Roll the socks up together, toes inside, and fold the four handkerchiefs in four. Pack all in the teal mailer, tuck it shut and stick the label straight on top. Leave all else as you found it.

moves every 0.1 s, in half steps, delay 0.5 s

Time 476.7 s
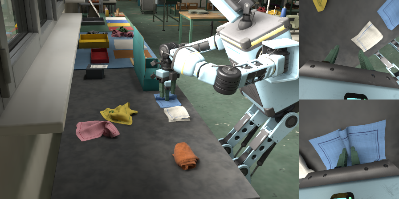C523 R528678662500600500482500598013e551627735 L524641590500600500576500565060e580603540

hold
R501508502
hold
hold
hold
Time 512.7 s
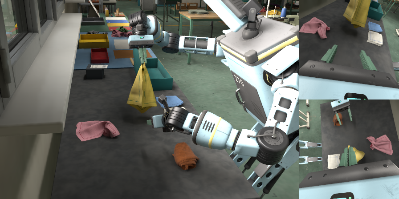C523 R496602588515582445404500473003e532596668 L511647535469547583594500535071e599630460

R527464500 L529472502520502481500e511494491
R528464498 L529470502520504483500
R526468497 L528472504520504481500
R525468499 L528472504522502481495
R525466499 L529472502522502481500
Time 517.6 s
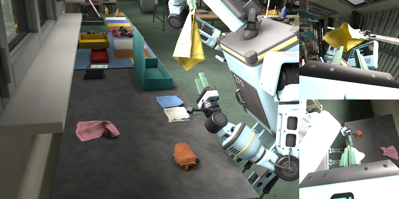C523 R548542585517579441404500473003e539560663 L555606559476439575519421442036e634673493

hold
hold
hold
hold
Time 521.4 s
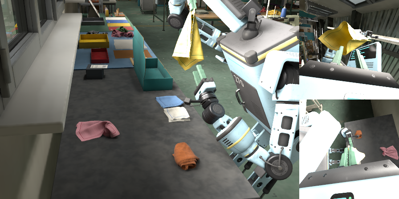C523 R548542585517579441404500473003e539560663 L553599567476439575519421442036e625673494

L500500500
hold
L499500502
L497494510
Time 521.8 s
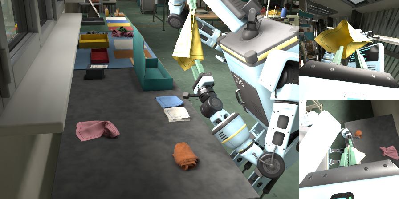C523 R548542585517579441404500473003e539560663 L552595572476439575519421442036e619672495

L494486515
L491482516
L491482518
L491482518499500502500
L491482518
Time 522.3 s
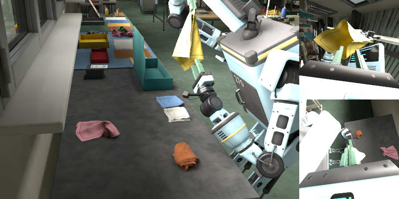C523 R548542585517579441404500473003e539560663 L552594573476439575519421442036e617671495

L491482516
L493484517
L497490512
L499496504
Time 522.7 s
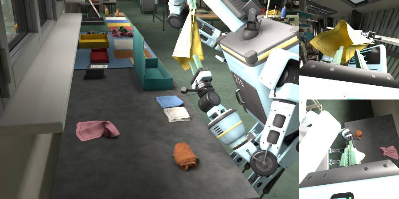C523 R548542585517579441404500473003e539560663 L550590577476439575519421442036e610670495

hold
L501500498500500500491
hold
hold
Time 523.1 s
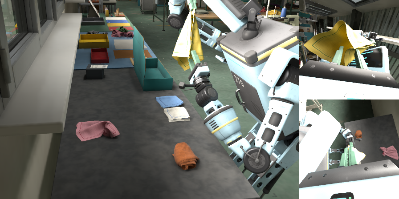C523 R548542585517579441404500473003e539560663 L548587580477439575520421442036e605668495

hold
L500500500500500500490
hold
hold
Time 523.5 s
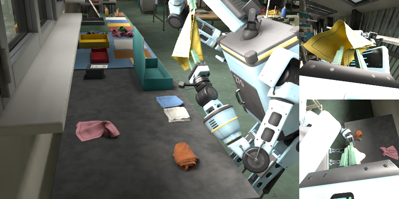C523 R548542585517579441404500473003e539560663 L548587580477439575520421442027e605667495

hold
L500500500500500500492
hold
hold
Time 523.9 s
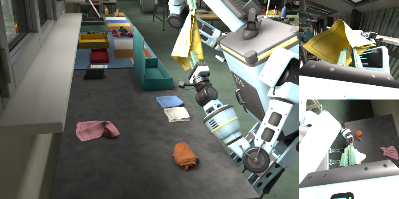C523 R548542585517579441404500473003e539560663 L548587580477439575519421442017e605667495

hold
L500500500500500500495
hold
hold
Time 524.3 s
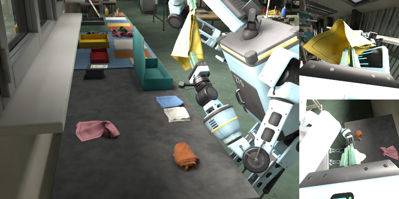C523 R548542585517579441404500473003e539560663 L548587580477439575520421442007e605667495

hold
hold
hold
hold
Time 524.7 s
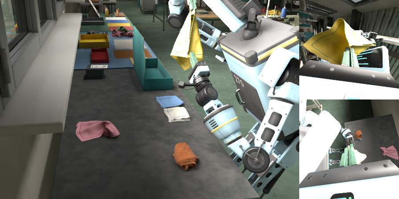C523 R548542585517579441404500473003e539560663 L548587580477439575520421442002e605667495

hold
hold
hold
R498500499 L500496487491500508500
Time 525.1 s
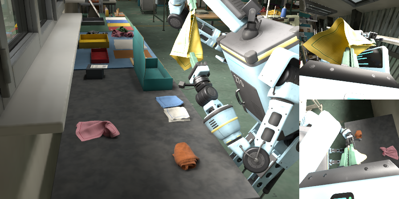C523 R548542585517579441404500473003e539560663 L548587580477439575519421442002e605667495

R497498497498500501500 L502492473483500516500e486470456
R495498496 L501490467480500519500e485464450
R494500498498502501500 L501488469481500522500e487468459
R494500498497502503500 L501488469481502522500e487470465
R496498499 L503490470480502519500e489470466
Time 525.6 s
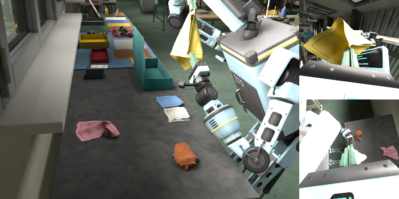C523 R548541585517579441404500473003e539560663 L548587579478440577521420444002e604666494

R497498497498500501500 L503490470480500519500e489470466
R495500496498500501500 L501490469481500522500
R491504495498502501500 L495490467482500520500
R489506495498502501500 L492490469480500519500
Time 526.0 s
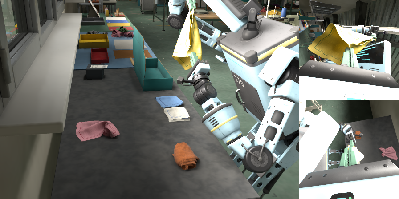C523 R547541584515578439403498474003e539560663 L549584572487449585534417456002e601659484

R487508494497500503500 L492490471480500519500
R485508494497500503500 L491492468480500519500
R485508494498502501500 L491492468479500521500
R488508492498502501500 L491492468479500521500
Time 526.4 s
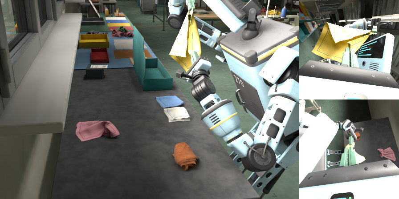C523 R545541583513577437403496475003e539561663 L549582566493461592546417468002e599653478

R488508492496500501500 L491492468482500520500
R485508494496500501500 L491490468482500520500
R485506494498502501500 L491490468480500519500
R485508494497502503500 L488492469480500519500
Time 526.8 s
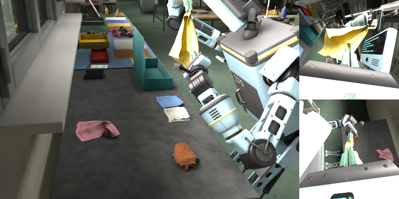C523 R543543582512576436403494475003e538562663 L547581559498473596557420479002e596647474

R479518492 L482498470479500521500
R469528491498500501500 L475504472479500521500
R465532490498500501500 L470506473477500520500
R466532488497502503500 L470506473477500520500
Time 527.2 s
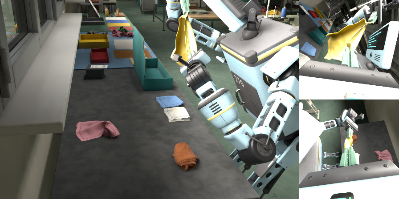C523 R540545581511574434403493476003e537564663 L545578552501487599568428490002e593640470

R468532489497502503500 L471506471477500522500
R467532490498502501500 L471506471479500523500
R467532490498502501500e494520505 L471506471479500521500
R465532490498500501500e496522507 L469506470477500520500
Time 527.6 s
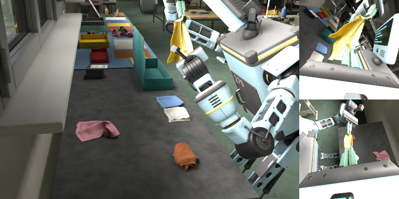C523 R534550578509573432403491477003e536569664 L540578545502505600580440502002e588631468

R468530489497500503500 L469506470477500520500
R465534490497502503500 L469506472479500521500
R461542491 L463514477479500523500
R457552492498502501500 L458522481477500522500
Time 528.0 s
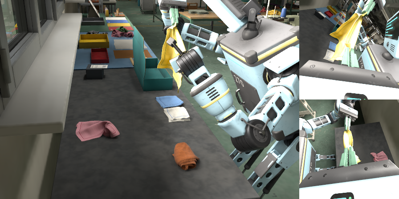C523 R527557576507572431403489478003e534574664 L534580539500521598589455510002e584624467

R452556492495502503500 L454526485477500522500e486474504
R452558492 L454526485477500522500
R452558492498500501500 L454524485477500522500
R452558492498500501500 L454524485477500522500
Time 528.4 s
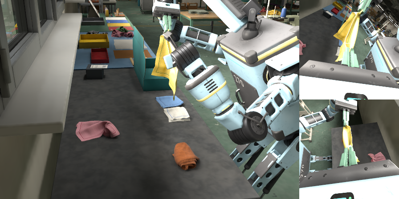C523 R520563574506570429403487479003e533578664 L527581533496534594594470515002e582619468

R452558492497502503500 L454524485477498522500
R452558492 L454524485479498523500
R455556491497502503500e499526498 L455522483479500523500
R457552492 L457522483479500521500
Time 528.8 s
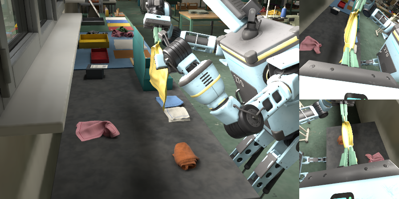C523 R509577571505568427403485480003e531589665 L516587529489550586598491518002e577613470

R471534498 L472514490486500513500
hold
hold
hold
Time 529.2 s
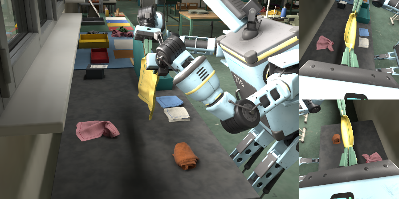C523 R500588570503567426403484481003e531595664 L508591527480559578598509518002e575610471

hold
hold
hold
hold
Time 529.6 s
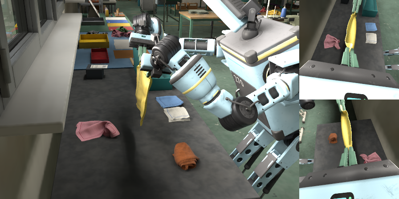C523 R495594569502566425403483482003e531598663 L503594525476564573597518517002e574609473

hold
hold
hold
hold
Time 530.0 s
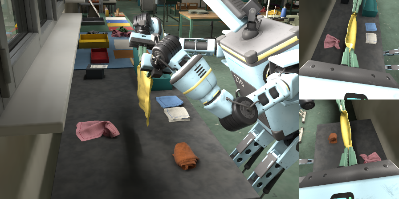C523 R495594569502566425403483482003e531598663 L503594525476564573597517517002e574609472

hold
hold
hold
hold
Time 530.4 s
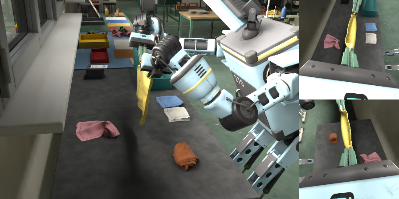C523 R495594569502566425403483482003e531598663 L503594525476564573597517517002e574609472

hold
hold
hold
hold
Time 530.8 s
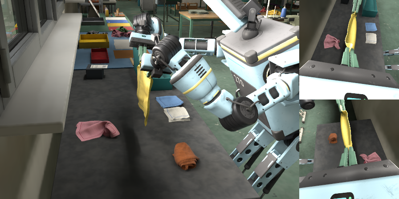C523 R495594569502566425403483482003e531598663 L503594525476564573597517517002e574609472

hold
hold
hold
hold
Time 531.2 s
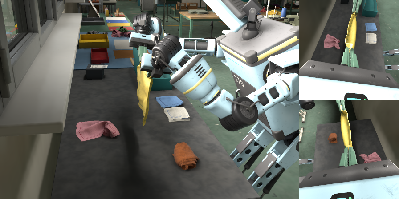C523 R495594569502566425403483482003e531598663 L503594525476564573597517517002e574609472

hold
hold
hold
R484516497499500504500 L484516497496498505500
